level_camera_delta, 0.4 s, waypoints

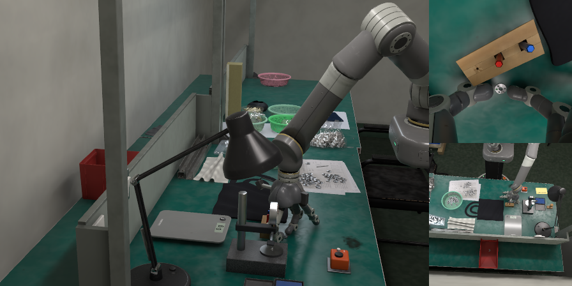R 216 776 1480, 0 100 0, 64 0 77, 20, tips 0 -23 157, 30 125 157, 0 20 159, -30 125 157. Camera 779, 1 32 95, 100 -2 0

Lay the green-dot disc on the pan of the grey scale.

R501502500500500500489t500505500i500500500m500493500r500500500
